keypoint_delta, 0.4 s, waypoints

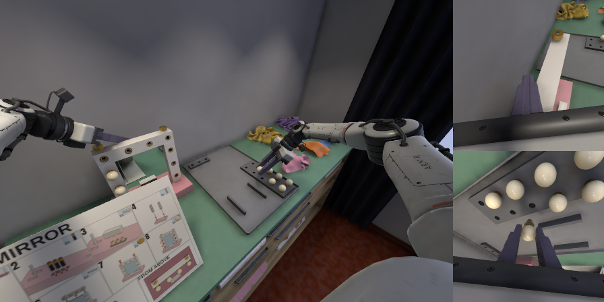R 162 486 584, -56 83 5, 3 9 -100, 30. L -371 278 499, 30 61 73, 92 0 -38, 0. Base. Head -30 33. Camera 566, 0 55 84, 100 0 0

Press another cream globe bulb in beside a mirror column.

R450472485491493478498496540 L502508499501502497501502497 B500500500
